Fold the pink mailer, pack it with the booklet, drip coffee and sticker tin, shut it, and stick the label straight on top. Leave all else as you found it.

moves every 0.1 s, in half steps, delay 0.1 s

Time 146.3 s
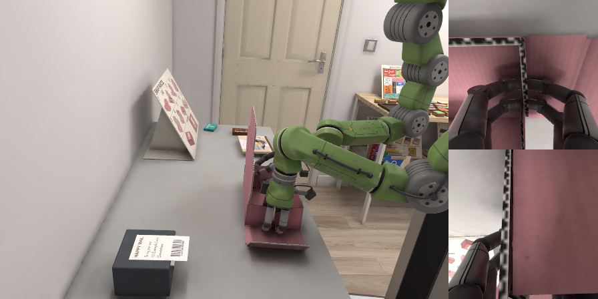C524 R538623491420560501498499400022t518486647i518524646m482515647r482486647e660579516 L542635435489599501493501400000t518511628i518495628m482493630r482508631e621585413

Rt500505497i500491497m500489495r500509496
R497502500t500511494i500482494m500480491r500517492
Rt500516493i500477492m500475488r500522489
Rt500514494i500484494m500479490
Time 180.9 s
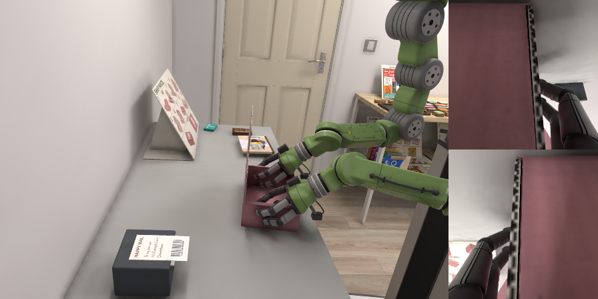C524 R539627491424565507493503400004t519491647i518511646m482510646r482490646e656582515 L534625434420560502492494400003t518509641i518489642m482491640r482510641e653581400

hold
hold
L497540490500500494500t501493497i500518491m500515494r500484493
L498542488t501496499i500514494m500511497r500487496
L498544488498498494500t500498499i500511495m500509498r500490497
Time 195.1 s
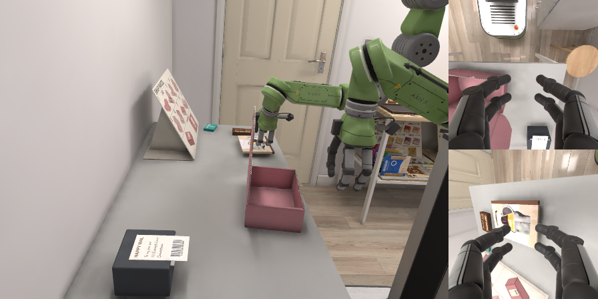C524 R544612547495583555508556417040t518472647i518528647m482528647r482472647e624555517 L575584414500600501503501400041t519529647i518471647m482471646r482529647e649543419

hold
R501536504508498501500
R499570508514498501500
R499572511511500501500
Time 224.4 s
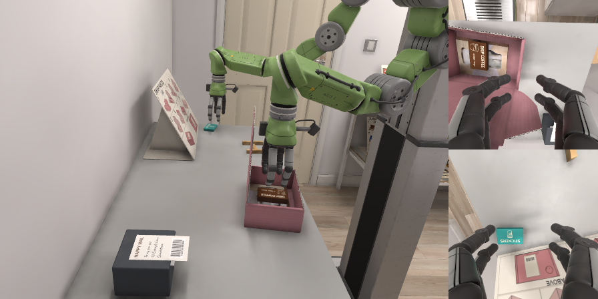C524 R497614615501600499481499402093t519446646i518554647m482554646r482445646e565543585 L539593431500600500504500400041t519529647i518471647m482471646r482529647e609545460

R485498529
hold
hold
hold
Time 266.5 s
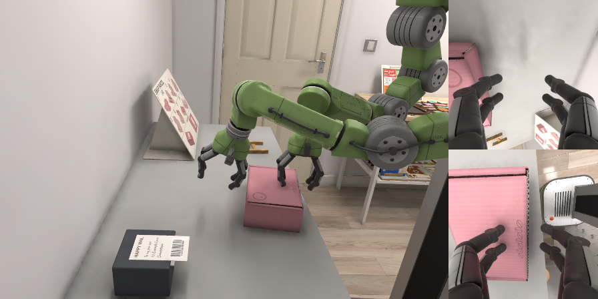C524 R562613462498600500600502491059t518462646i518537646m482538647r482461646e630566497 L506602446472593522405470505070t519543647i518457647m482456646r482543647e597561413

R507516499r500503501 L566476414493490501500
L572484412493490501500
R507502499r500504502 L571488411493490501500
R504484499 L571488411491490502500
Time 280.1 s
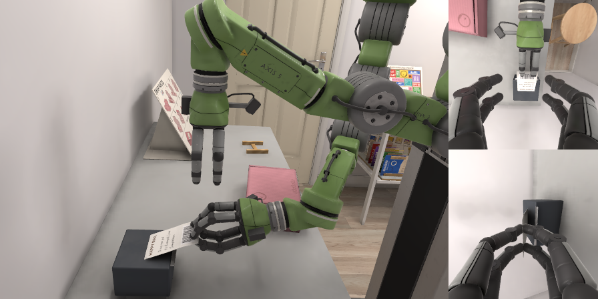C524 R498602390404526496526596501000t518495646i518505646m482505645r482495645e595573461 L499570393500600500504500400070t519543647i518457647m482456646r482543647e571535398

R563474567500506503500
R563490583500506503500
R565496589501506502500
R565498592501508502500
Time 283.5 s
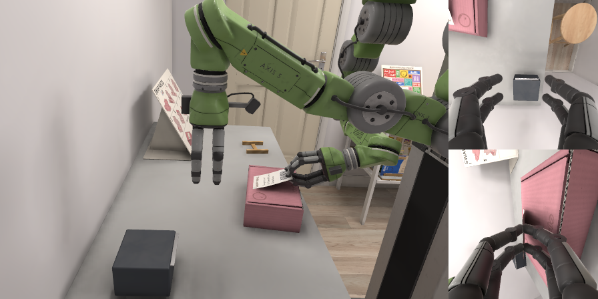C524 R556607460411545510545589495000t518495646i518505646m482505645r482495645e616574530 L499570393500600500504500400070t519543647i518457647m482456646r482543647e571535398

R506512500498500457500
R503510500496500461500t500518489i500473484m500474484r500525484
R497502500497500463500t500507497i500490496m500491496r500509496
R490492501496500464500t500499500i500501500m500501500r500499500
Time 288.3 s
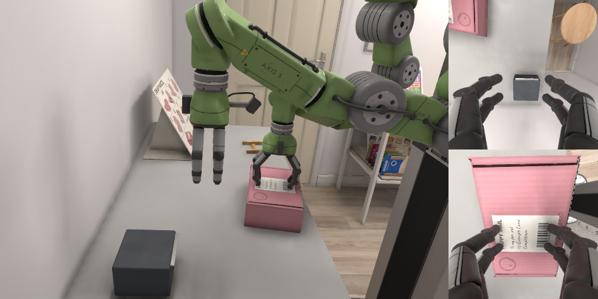C524 R545613461499600499599500490076t518455647i518547645m482545646r482454647e611569497 L499570393500600500504500400070t519543647i518457647m482456646r482543647e570535398

Ri500496502
R504514502m500500502
R504502502
R504490502t500497500i500499502m500504502r500497500
R510474505t500491500i500507502m500512501r500491500
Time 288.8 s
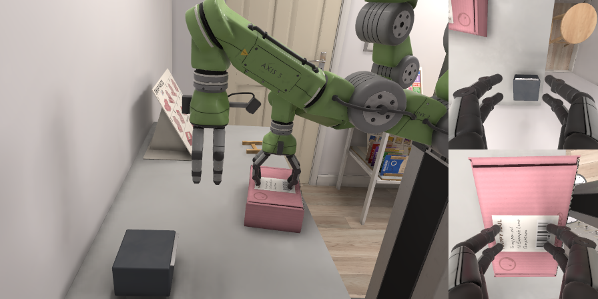C524 R545612461499600500599501489075t518455647i518546647m482544647r482454647e611569497 L499570393500600500504500400070t519543647i518457647m482456646r482543647e570535398

R516456507t500488499i500513500m500515499r500488499
R519434510500504503500i500511499m500510499r500490500
R520416512501510502500t500495500m500504499r500495500
R514406507500516500500
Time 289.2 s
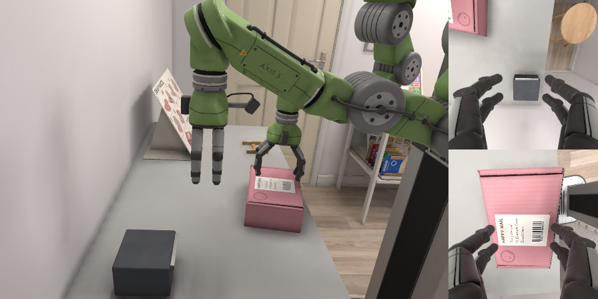C524 R548601463497600500599503487097t518443646i518557647m482558647r482443647e614562499 L499570393500600500504500400070t519543647i518457647m482456646r482543647e571535398

R504416502500518500500
R500452500500512500500
hold
hold
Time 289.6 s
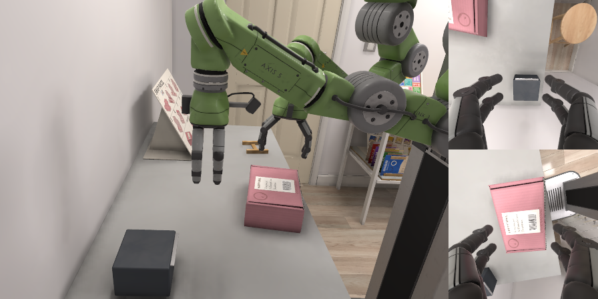C524 R549587463496600500597503477100t518442647i518558647m482558647r482442647e613554498 L499570393500600500504500400070t519543647i518457647m482456646r482543647e571535398

hold
hold
hold
hold
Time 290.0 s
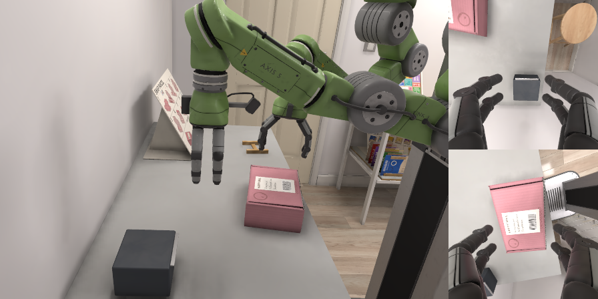C524 R549587463497600500597503477100t518442647i518558647m482558647r482442647e613554498 L499570393500600500504500400070t519543647i518457647m482456646r482543647e571535398

hold
hold
hold
hold
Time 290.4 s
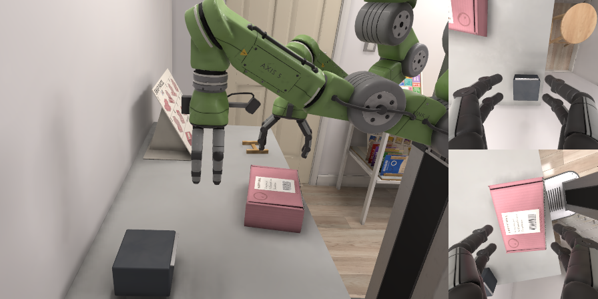C524 R549587463497600500597503477100t518442647i518558647m482558647r482442647e613554498 L499570393500600500504500400070t519543647i518457647m482456646r482543647e571535398

done
